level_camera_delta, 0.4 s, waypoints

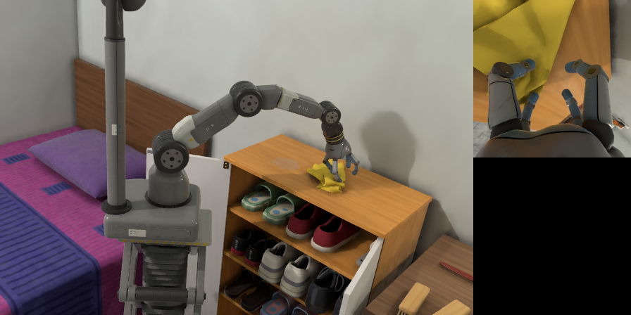R 430 754 1520, 41 91 9, 78 -30 -55, 61, tips 0 -41 122, 35 0 123, 0 33 123, -43 0 122. Camera 1279, 4 44 90, 100 -9 0

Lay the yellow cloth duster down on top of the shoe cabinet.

R471440494500500500494t500506501i501500500m500501499r507500500
